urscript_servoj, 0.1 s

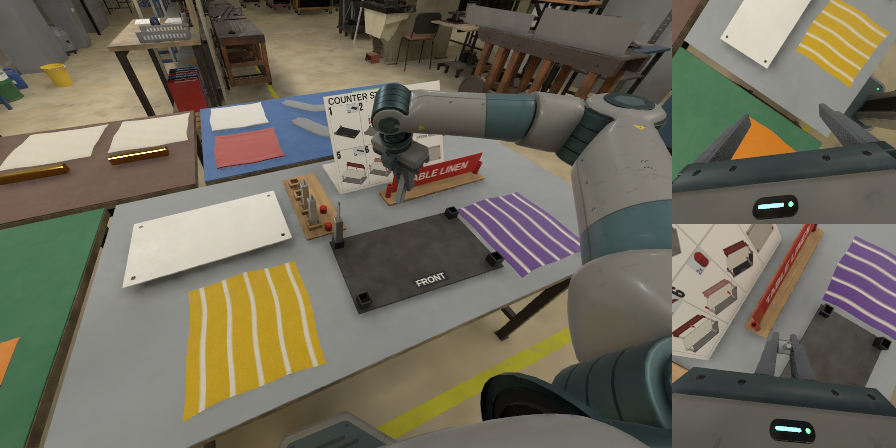R joints 94 51 -94 110 -110 104 123, 616 -388 123, 19 -41 -89, -92 -39 -1, 20. L joints 81 92 -51 128 -69 93 -4, 407 433 256, 24 -24 -94, -70 -71 0, 128. Torso joints 646. Base. Camera 131 -25 553, 66 -22 -72, -31 -95 0
servoj([1.6458, 0.8946, -1.6358, 1.9241, -1.9267, 1.8101, 2.1528]) # right
rq_move(216) # right
servoj([1.4157, 1.5982, -0.8979, 2.2280, -1.2066, 1.6197, -0.0722]) # left
rq_move(0) # left
set_torso([0.646])
set_base([0.000, 0.000, 0.0000])

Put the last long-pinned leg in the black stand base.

servoj([1.6753, 0.9922, -1.6808, 1.9284, -1.8785, 1.8515, 2.2820]) # right
rq_move(255) # right
servoj([1.4101, 1.6023, -0.9035, 2.2321, -1.2119, 1.6102, -0.0748]) # left
set_torso([0.649])
set_base([0.000, 0.000, 0.0002])
